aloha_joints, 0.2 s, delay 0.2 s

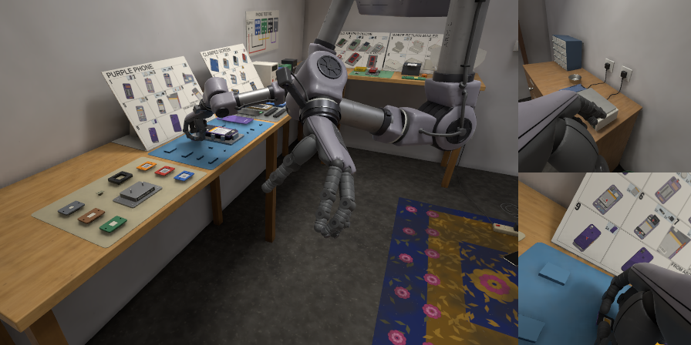R joints 15 -4 66 -35 -57 63, 554 -307 17, 5 3 -100, 66 -75 1, 2, tips 15 33 108, 22 57 110, 5 43 64, -12 41 57, -27 39 52. L joints -9 3 116 -46 -91 126, 386 430 206, 60 28 -75, 47 -88 5, 96, tips 15 12 123, 26 -105 124, 5 -106 125, -16 -106 122, -40 -102 103. Torso joints 781. Base. Camera 497 785 457, -14 -87 -48, -99 17 -1
[-0.153, 0.059, 2.032, -0.798, -1.592, 2.206, 1.00, 0.015, 0.012, 0.123, 0.026, -0.105, 0.124, 0.005, -0.106, 0.125, -0.016, -0.106, 0.122, -0.040, -0.102, 0.103, 0.261, -0.063, 1.145, -0.611, -0.993, 1.104, 0.02, 0.015, 0.033, 0.108, 0.022, 0.057, 0.110, 0.005, 0.043, 0.064, -0.012, 0.041, 0.057, -0.027, 0.039, 0.052, 0.781, 0.000, 0.000, 0.000]

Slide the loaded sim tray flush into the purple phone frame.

[-0.153, 0.059, 2.032, -0.797, -1.592, 2.206, 1.00, 0.015, 0.012, 0.123, 0.026, -0.105, 0.124, 0.005, -0.106, 0.125, -0.016, -0.106, 0.122, -0.040, -0.102, 0.103, 0.201, 0.020, 1.305, -0.466, -1.047, 0.966, 0.00, 0.017, 0.045, 0.103, 0.021, 0.046, 0.103, 0.005, 0.044, 0.062, -0.012, 0.042, 0.056, -0.027, 0.040, 0.051, 0.781, 0.000, 0.000, 0.000]
